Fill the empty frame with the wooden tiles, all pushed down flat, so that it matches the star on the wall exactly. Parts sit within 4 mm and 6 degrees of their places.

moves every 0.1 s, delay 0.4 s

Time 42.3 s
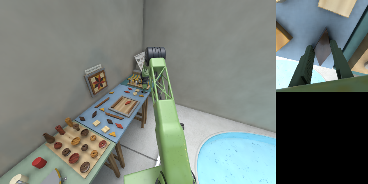C535 R518678498500600500489500599034e526539411 E488536

R500488500
R499482498500502500500
R496481496500504500500
R491481492500508500500
R486484489500513500500
R481488484500516500500
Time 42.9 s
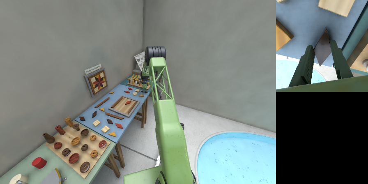C535 R518674498500600500489500599034e526537409 E488536

R477492480500517500500
R474495476500518500500
R472499475499518500500
R471500475499518500500
R471500474500518500500
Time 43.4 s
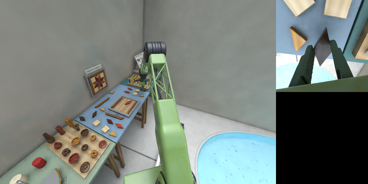C535 R511666492500600500511500599034e521529403 E488536

R471500474500517500500
R471500475500517500500
R471499475500518500500
R471500474499518500500
R471500475499518500500
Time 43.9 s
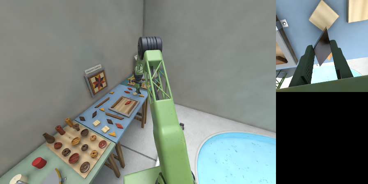C535 R495666479500600500543500590034e512522396 E488536

R471500475500518501500
R471500474500518501500
R472503475500518500500
R474506477500517500500
R477506479500517500500
